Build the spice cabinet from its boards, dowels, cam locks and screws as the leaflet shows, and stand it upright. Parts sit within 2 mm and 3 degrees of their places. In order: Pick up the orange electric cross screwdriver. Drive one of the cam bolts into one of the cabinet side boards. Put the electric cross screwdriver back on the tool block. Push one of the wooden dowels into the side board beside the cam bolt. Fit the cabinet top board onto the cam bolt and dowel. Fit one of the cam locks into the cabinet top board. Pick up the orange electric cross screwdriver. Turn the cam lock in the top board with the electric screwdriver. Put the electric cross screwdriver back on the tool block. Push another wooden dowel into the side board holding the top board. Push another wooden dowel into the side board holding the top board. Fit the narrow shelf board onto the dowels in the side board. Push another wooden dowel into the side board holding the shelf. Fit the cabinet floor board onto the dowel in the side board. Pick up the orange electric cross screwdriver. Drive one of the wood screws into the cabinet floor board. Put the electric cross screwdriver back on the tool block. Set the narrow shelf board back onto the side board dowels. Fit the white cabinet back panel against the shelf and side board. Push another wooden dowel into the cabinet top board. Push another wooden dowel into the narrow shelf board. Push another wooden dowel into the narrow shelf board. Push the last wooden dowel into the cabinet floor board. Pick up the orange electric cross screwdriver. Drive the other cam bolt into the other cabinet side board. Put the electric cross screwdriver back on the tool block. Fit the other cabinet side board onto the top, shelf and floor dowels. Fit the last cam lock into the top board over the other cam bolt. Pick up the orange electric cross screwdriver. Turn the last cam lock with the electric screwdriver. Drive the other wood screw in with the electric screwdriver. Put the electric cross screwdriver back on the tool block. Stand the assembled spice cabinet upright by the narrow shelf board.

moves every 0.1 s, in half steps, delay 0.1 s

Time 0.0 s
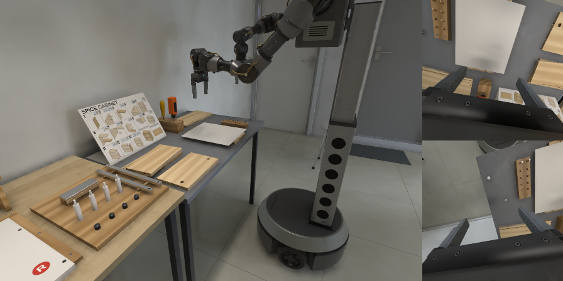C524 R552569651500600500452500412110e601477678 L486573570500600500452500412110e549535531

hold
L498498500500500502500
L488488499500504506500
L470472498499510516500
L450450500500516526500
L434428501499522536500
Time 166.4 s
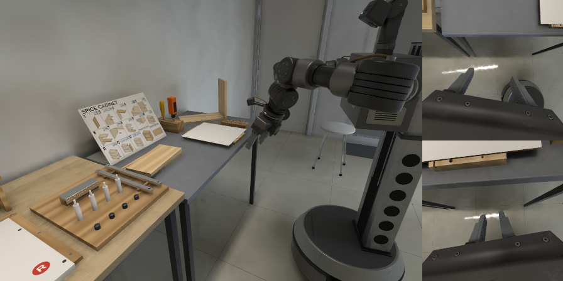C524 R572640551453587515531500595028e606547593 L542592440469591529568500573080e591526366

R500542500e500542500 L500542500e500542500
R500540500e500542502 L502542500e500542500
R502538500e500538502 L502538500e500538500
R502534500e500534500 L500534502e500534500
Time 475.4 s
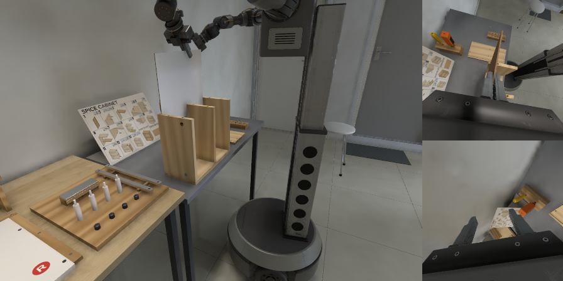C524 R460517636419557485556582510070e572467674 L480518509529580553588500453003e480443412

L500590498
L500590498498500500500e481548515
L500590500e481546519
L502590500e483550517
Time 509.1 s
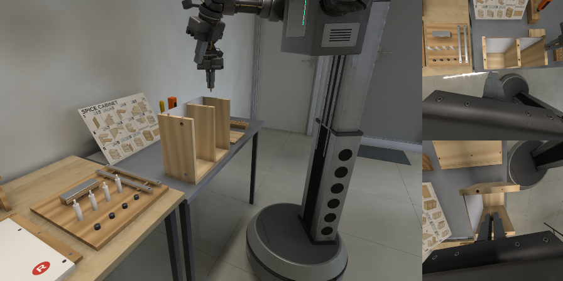C524 R501551509500600500594500466006e508458564 L492517442469590530569500572000e540444368

R468500398498514502500
R491510414498514502500
R515520439500514502500
R520528468
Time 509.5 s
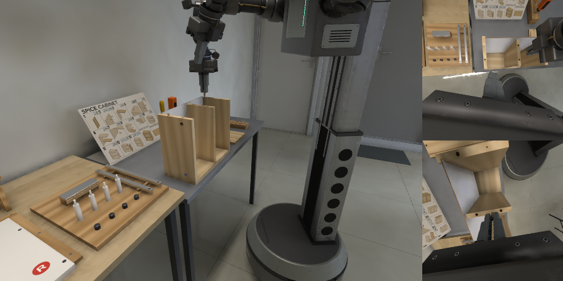C524 R495552488500600500590500456006e510460544 L492517442469590530569500572000e541445368

R509528491
R502520502498502500500
hold
hold
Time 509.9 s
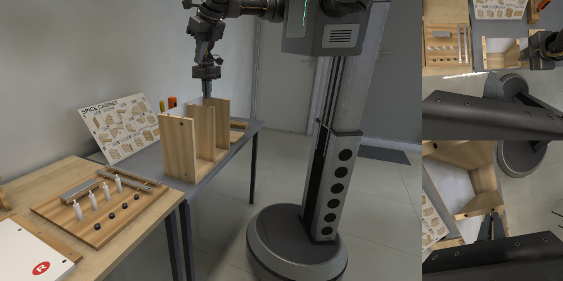C524 R498557484500600500588500452006e510465539 L492517442469590530569500572000e541445368

hold
R500504500500498500500
R500510500
R500516500
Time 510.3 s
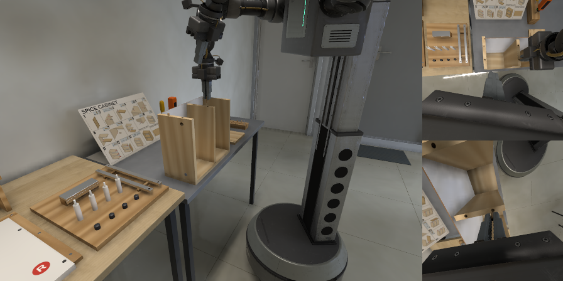C524 R498557484500600500588500452006e510465540 L492517442469590530569500572000e541445368

R502516502
hold
hold
hold
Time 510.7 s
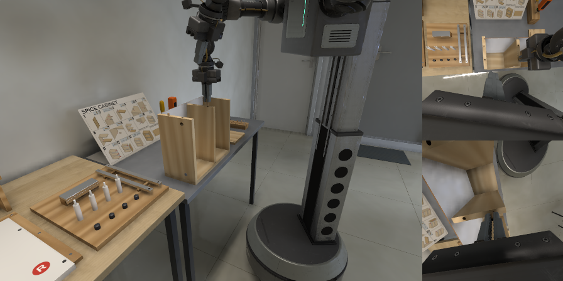C524 R498560484500600499588500453006e510467539 L492517442469590530569500572000e541445368

R500506500
R500514500
R500520500
R500518500
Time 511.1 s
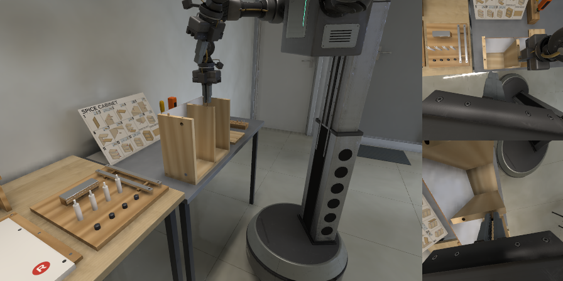C524 R498561484500600499588500453006e510468539 L492517442469590530569500572000e541445368

R500522500
R500526500
hold
hold
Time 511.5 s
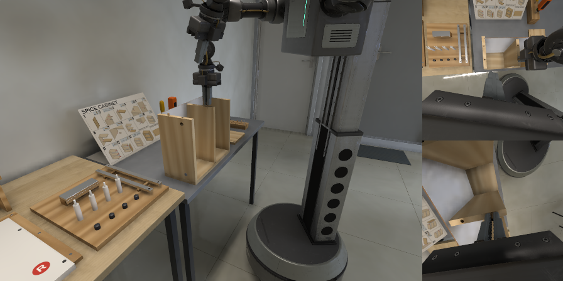C524 R498563484499600499588500453006e510470539 L492516442469590530569500572000e541445368

hold
R498508502502498500510
R498498502
R498496500
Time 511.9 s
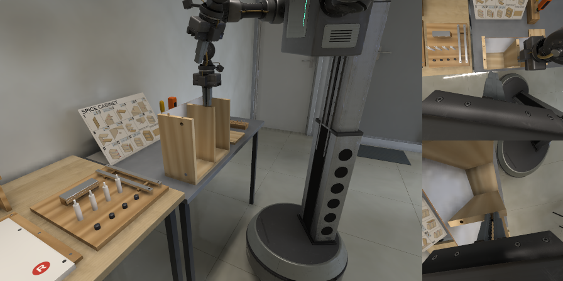C524 R498564484499600500588500453009e510470539 L492517442469590530569500572000e541445368

R500492500
R500480502
R498466504
R496472502
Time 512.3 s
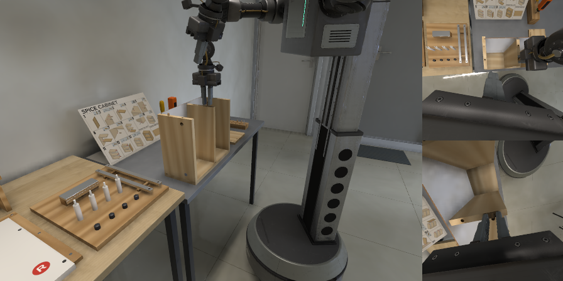C524 R498562484499600500589501454016e510469539 L492517442469590530569500572000e541445368

hold
R500500500500500498500
R500502500500500498484
hold
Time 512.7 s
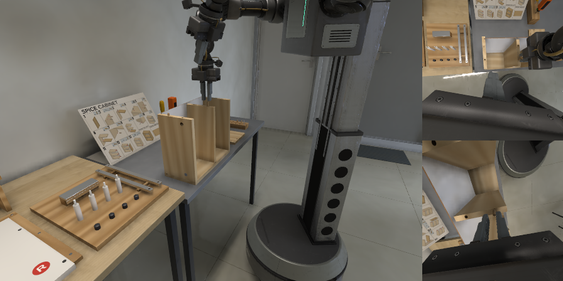C524 R497559484500600500589500454016e510466539 L492517442469590530569500572000e541445368

hold
hold
hold
hold
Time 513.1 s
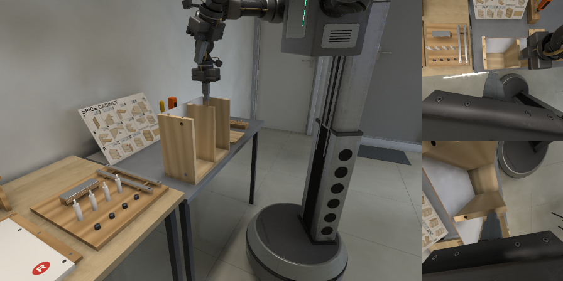C524 R497559485500600500589500453000e510467539 L492517442469590530569500572000e541445368

R500502500
R500512500
R502522500
R502526500e500510494
R500534502
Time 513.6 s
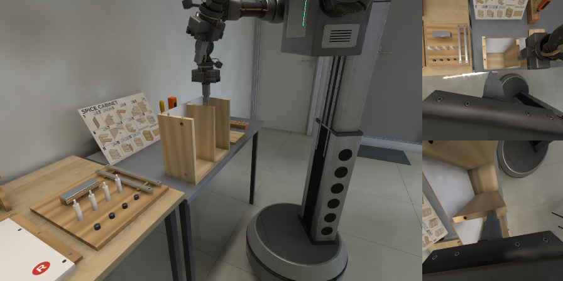C524 R497560484500600500588500453000e510468539 L492516442469590530569500572000e541445368

R500544502
R500548502
R498544502
hold
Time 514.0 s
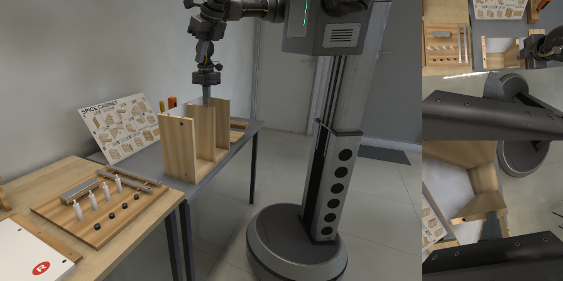C524 R497563484499600500589500453000e510469538 L493516442469590530569501572000e540444368

hold
hold
R500516504
R500496504
R498472500
